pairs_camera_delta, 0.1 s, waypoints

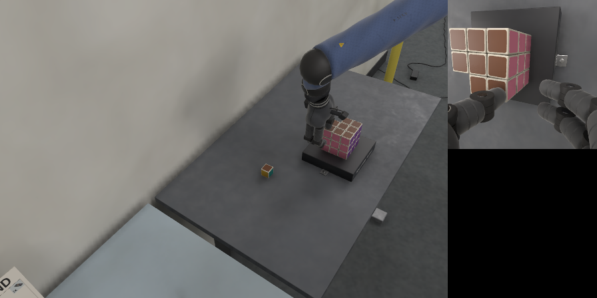R 327 -56 1263, 30 47 83, -56 79 -25, 39, tips 0 -32 176, 15 30 177, -15 30 178. Base. Camera 1013, -8 -71 -70

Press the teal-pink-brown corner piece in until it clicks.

position x=+2 y=+5 z=+6 rotation rx=+0.2 ry=+0.2 rz=-0.1 grip=-1 thumb thumb_x=+0 thumb_y=+0 thumb_z=+0 index index_x=+0 index_y=+0 index_z=+0 middle middle_x=+0 middle_y=+0 middle_z=+0
